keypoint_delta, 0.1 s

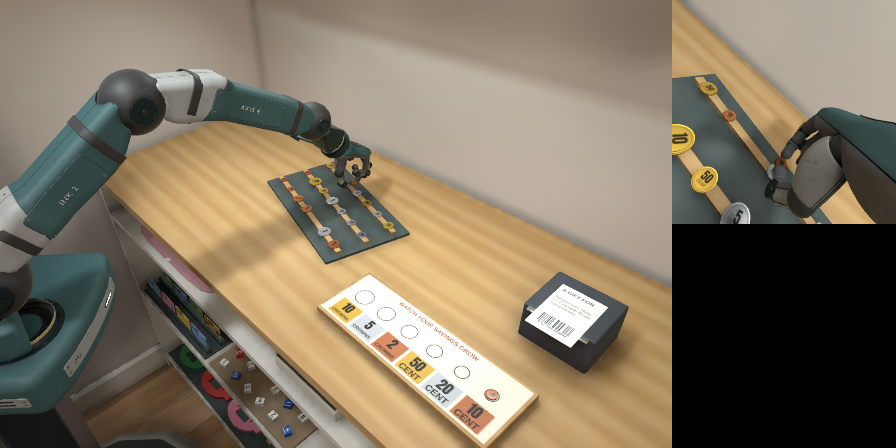R 6 654 1027, 0 100 0, 78 0 63, 5, tips 18 32 107, 18 60 108, 6 44 66. Camera 694, -3 60 80, 100 6 0

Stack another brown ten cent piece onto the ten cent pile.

R517499450503501504497501496t500506497i501493497m500500498
